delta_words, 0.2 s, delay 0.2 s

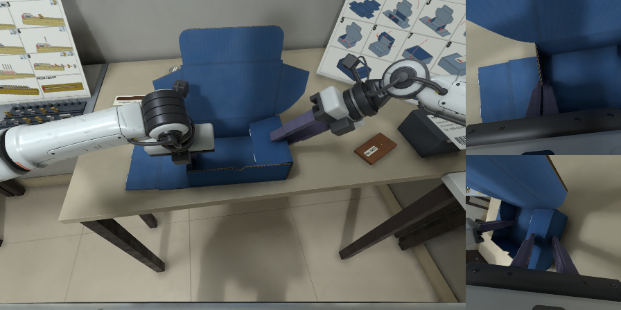R 120 427 363, -67 73 12, 74 63 23, 40. L -107 478 341, -3 93 37, 100 0 9, 3. Base. Head 0 54. Camera 1297, 0 81 59, 100 0 0

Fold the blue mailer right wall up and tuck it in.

R left 7 down 21 near 2 tipaway 1 cw 4 tipright 16 open 6 L left 1 down 6 tipaway 0 close 3 B500500500
